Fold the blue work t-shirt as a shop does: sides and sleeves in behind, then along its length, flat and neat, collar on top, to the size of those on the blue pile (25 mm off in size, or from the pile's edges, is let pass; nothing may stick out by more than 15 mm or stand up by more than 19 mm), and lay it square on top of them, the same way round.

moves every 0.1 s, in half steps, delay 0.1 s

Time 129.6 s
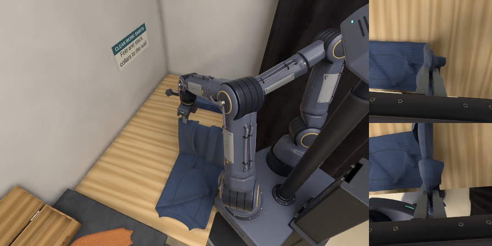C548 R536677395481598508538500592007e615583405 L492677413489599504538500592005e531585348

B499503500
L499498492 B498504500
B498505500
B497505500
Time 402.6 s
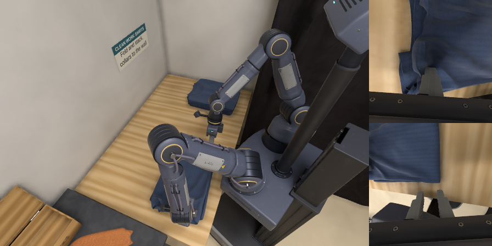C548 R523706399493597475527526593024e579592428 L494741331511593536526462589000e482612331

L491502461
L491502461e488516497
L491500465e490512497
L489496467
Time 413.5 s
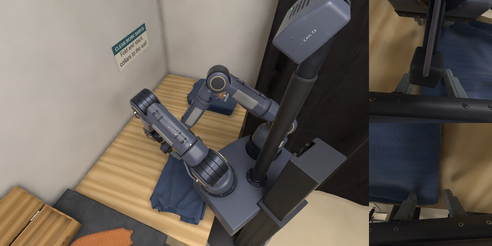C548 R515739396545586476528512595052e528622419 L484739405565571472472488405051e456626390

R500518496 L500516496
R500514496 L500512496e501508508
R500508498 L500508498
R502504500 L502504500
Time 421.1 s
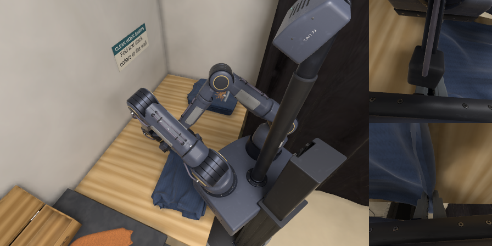C548 R515733398547587484526503596007e530617415 L484733406566572480474497404007e456621384

R503472510506494498500 L502472506506496498500
R505470512506494498500 L503470508506494498500
R505468516508494499500 L503466510508494499500e508476481
R504464520510494497500 L503464512510492499500e510472479
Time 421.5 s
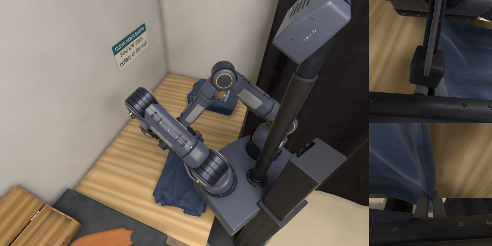C548 R515728400549587490523499597007e532614413 L484728408568572485477502403007e456617380

R504462520510492497500 L503462512510492499500e508472475
R504458524510490499500 L503458512510492499500
R504456526510490499500 L503456514510490499500
R506454529510490497500 L503454516510488499500
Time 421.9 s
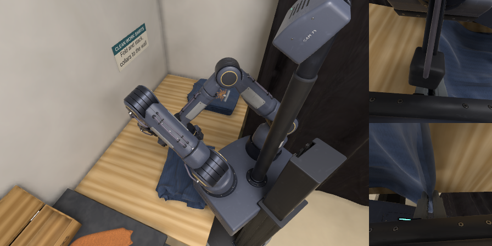C548 R515720405550586499517491598007e535609410 L484720410569572495483509402007e458611375

R506454531512488497500 L503452518512488499500
R503450534512486499500 L502450520512488499500
R503450534512486499500 L502450520512486499500
R503448538512486499500 L502448522512484499500
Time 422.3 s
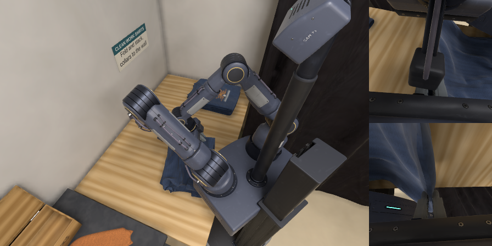C548 R515710412551585510508483598007e540604408 L484710414569572506491517402007e460605368

R503446540514486499500 L502446524514484501500
R505446541514484499500 L504446524514484501500
R503446540514484499500 L504444524514484501500
R502444544514484501500 L502442524514482501500
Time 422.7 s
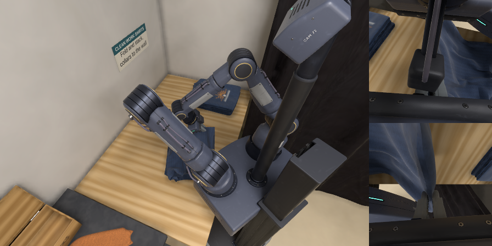C548 R516699420549584524497474597007e545599407 L484699419567571521502526404007e464599360

R500444544514482501500 L500444526514482501500
R500444544514482501500 L500444526514482503500
R496442546514482501500 L500442526514482503500
R496442548516482501500 L500442526514480503500
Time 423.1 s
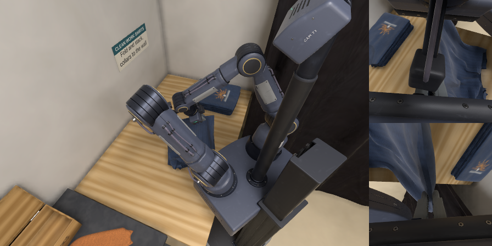C548 R515689428545582536488466593007e552594406 L483689424563570534512534407007e469594352

R494444548516480503500 L500444528514480503500
R492446546514480503500 L498446528514482505500
R490446547514482503500 L496444526514482505500
R490446545514482503500 L496446526514480505500
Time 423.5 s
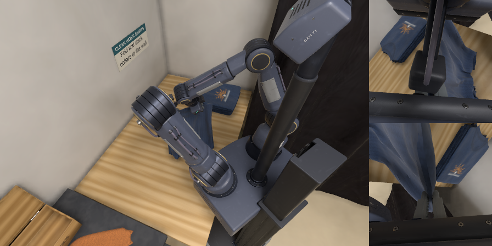C548 R513676439537578551475456586007e558591406 L482676431554567550525545414007e475590344

R491448543512482503500e526486496 L496448526512480505500
R489450541512482505500 L496450524512482505500
R487450543512482505500 L494450524512482505500
R485454539512482505500 L494452522512482505500
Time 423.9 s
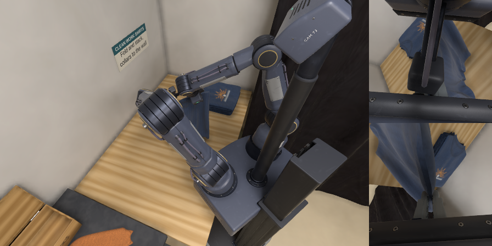C548 R510667447529574560467449579007e563588406 L481667435546565561533552421007e481587338

R485456537510484505500 L492454521509482507500
R485458535510484505500 L492458519509484507500
R487460533510486505500 L492458519510484505500
R487462531510486505500 L493462517508486505500
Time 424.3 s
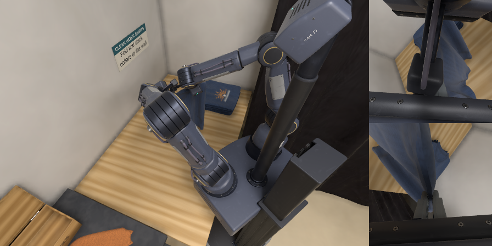C548 R506657456518570569459442570007e568586407 L478657440534561572541559430007e485586334

R486464527508488505500 L495466516506486504500
R486468525506488504500 L495468516506488504500
R488472523506488504500 L495470514506488504500
R488472521506490504500 L495472512506490504500
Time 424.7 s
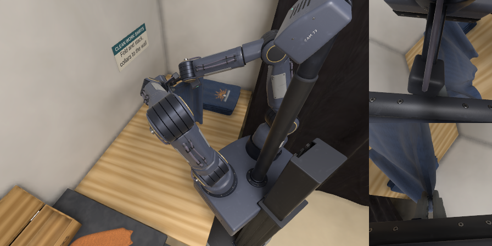C548 R503650462509567573455437563007e570585409 L477650444525559577545563437007e487585331

R491476517506492504500 L497474508506490504500
R493480513506492504500 L495480508506492504500
R495484510504494502500 L498484506504494504500
R498490506502496502500 L500490504
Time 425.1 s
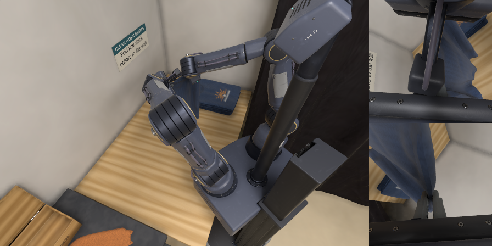C548 R500646466503565576453434558007e573585410 L475646446518557580547567442007e489585329

R500494502 L502494500
hold
hold
hold
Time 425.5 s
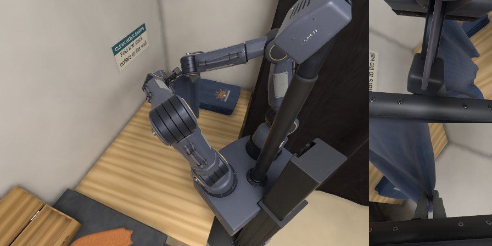C548 R500645466502565576453433557007e573584410 L475645446517557580547567442007e489585329

hold
hold
hold
hold
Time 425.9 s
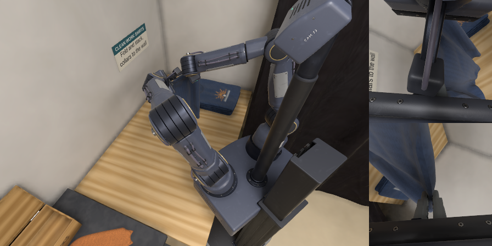C548 R500645466502564576453433557007e573584410 L475645446517557580547567442007e489585329

hold
hold
hold
hold
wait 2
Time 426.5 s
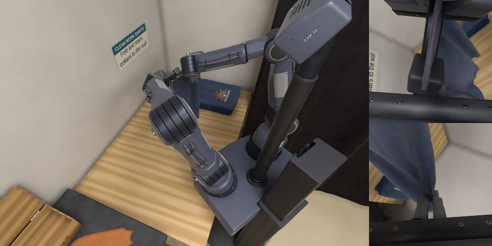C548 R500645466502564576453433557007e573584410 L475645446518557580547567442007e489585329

hold
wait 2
R502498504 L504498502500498500500
R503498508502498500500 L504496506502496500500
R503498516502496502500 L505496512
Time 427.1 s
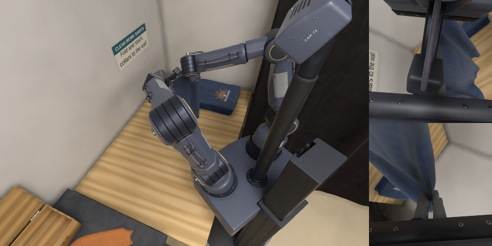C548 R500645467502564576453433557007e573584410 L475645446517557580547567443007e489585329

R504496520502496502500 L507496517502496502500
R504494524504494502500 L508496521504494504500
R504494528504492502500 L508494525504492504500
R503494534504492504500 L510494529504492502500
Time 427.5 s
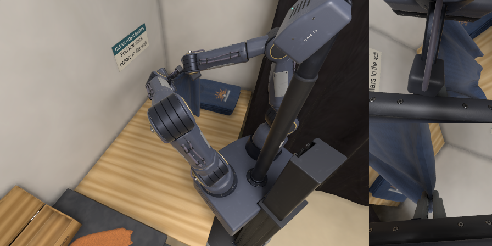C548 R500644472498563578451431554007e574584411 L476644450513556582548569446007e488585331

R503494540504492504500 L509492533504492502500
R502492546506490504500 L511494537506490504500
R504492548506490504500 L511492541506488506500
R504492552506490506500 L510492545506488506500
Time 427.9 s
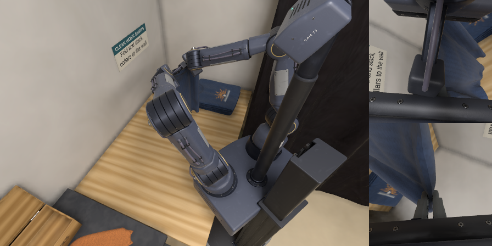C548 R500643479492561579450429550007e577584414 L477643457508554584550571450007e486585335

R503492558506488506500 L512490549506488504500
R503492560506488506500 L512494551506488504500
R503492562506488506500 L512492553506488506500
R501492564506488506500 L511492557506488506500
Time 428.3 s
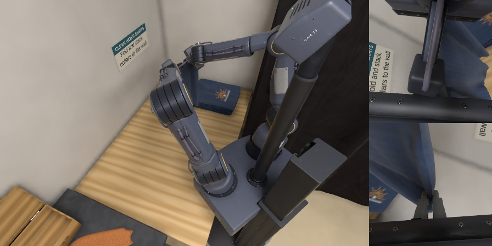C548 R500642493483557580449425543007e579584418 L479642469498551586551575457007e487584344

R503492568506488506500 L513492559507488507500
R502494572506488506500 L513494563507488507500
R502494572505488508500 L511494565505488508500
R502496574505488508500 L511494567505488508500
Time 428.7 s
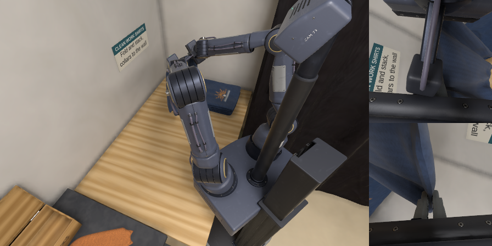C548 R499641508473554580450421536007e580585423 L481641482488547588550579465007e497583356

R502496574506488506500 L511496567506488506500
R502498576506490506500 L511498569506488506500
R502496578506490506500 L510498573506490506500
R504498579506490506500 L510498573504492506500
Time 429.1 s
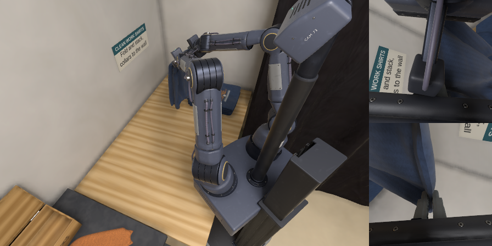C548 R500641524465550579451418530007e580588430 L483641497479544587549582471007e510585372

R502496576506492506500 L510498573504492506500
R502496576504492506500 L510498573504490506500
R502498574504492506500 L510498571506492506500
R502498574504492506500 L508498571506492506500
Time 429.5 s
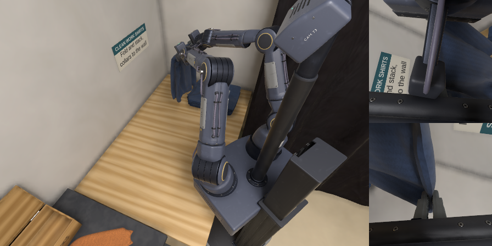C548 R500641541458546578453415524007e579593440 L485641513472541587547585475007e521593387

R496498570504492506500 L503498566504492506500e531558565
R495496564504494506500 L501498560504494506500e523558560
R493496562504494506500 L497498558504494506500e513560557
R490498555504494506500 L494500554504494504500e504560554
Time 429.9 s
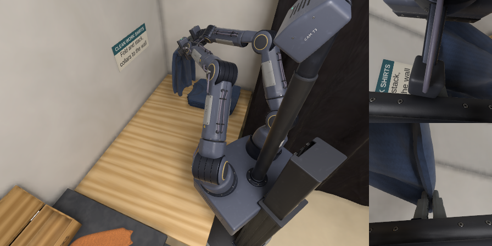C548 R499641556452543577455413521007e580602453 L486641527466538586544587479007e527604400

R488502553504496506500 L490502549504494506500e498562552
R482510549504496506500 L486512547504496506500e492564550
R478520548504496506500 L484522545504496506500
R481530541504496506500 L483528537504496504500
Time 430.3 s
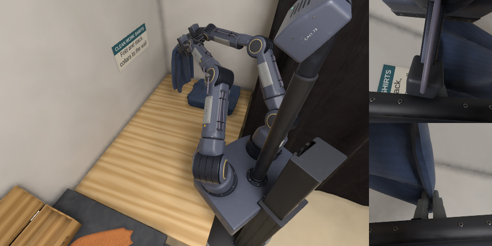C548 R496643568448540576458411518007e579613463 L484643539462535585541589482007e527617411

R484532529504496506500 L484530527504498504500
R489528515504498504500 L487528515504498504500
R490526505 L489528507
R492528501502500502500 L494526502502500502500
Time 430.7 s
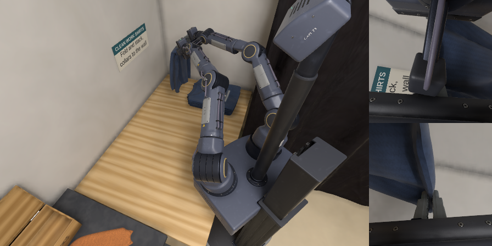C548 R493650574445537575461409516007e576623469 L481650545459533585539591484007e525627418

R494526500 L494528500502500502500
R496526500502500502500 L496524498502500502500
R496520498 L498522498502500502500
R498516496 L498514496
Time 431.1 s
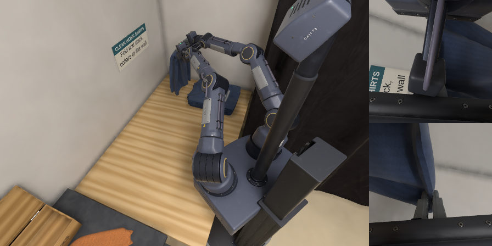C548 R492656575445535575462409515007e574626470 L480655545459532585538591485007e525631419

R498510496 L498510496
L498504496
hold
hold
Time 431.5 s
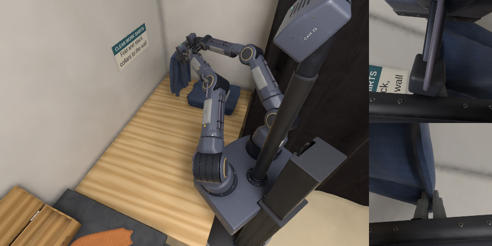C548 R491658575445535575462409515007e574627471 L480658545459531586538591485007e526632420

hold
hold
R500498494
R499496492 L498496494
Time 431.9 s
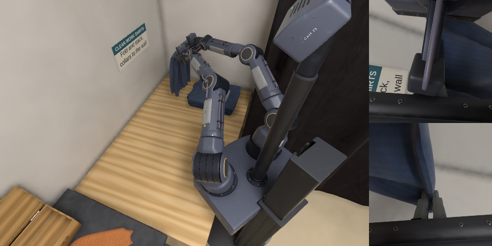C548 R491658575445535575462409515007e574627471 L480658545459531585538591485007e526632420

L497496492
hold
hold
hold
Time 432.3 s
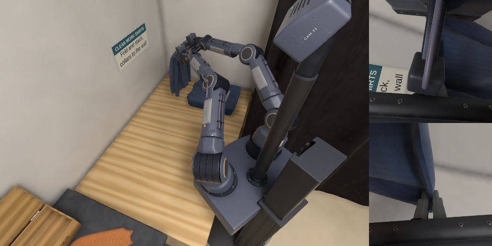C548 R491658575445535575462409515007e574626470 L479658545459531585538591485007e526631419

hold
hold
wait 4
Le484498501
hold
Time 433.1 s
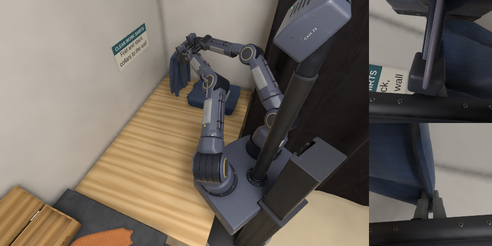C548 R491658575445535575462409515007e574626470 L479658545459531585538591485007e526631419

Le478492500
L500498496
Le476494500
hold
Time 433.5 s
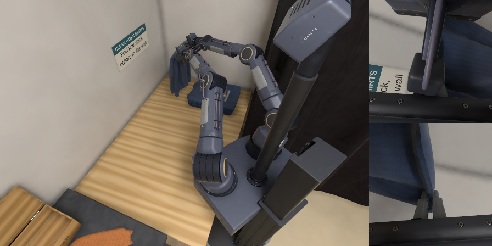C548 R491658575445535575462409515007e574626470 L479658545459531586538591485007e523629419

R498498494 Le476494500
hold
hold
hold
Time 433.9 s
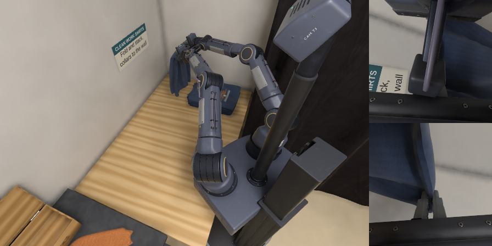C548 R491658575445535575462409515007e574626470 L479658545459531585538591485007e519627418

hold
hold
hold
Re488502497
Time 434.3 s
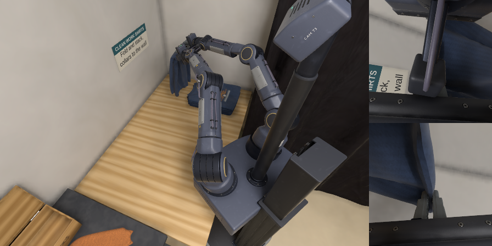C548 R491658575445535575462409515007e574626470 L479658545459531585538591485007e519627418

Re483498493
Re479496490
hold
Re481500492
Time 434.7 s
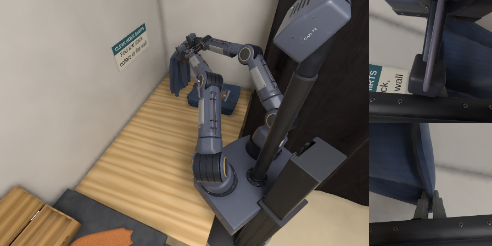C548 R491658575445535575462409515007e571625468 L479658545459531585538591485007e519627418

hold
Re479500490
hold
Re479502492
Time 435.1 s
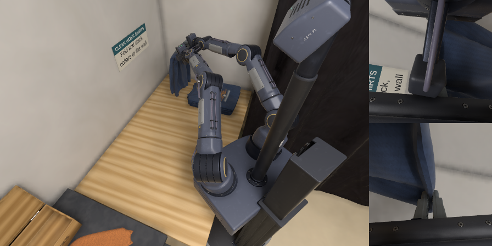C548 R491658575445535575462409515007e569624467 L479658545459531585538591485007e519628418

hold
Re479502492
hold
hold
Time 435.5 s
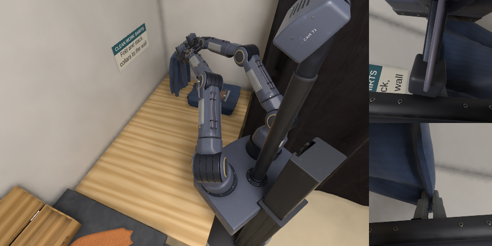C548 R491658575445535575462409515007e565623465 L479658545459531585538591485007e519628418

hold
hold
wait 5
R504498494500500500500 L504498494
R509500493 L509502493500500498500
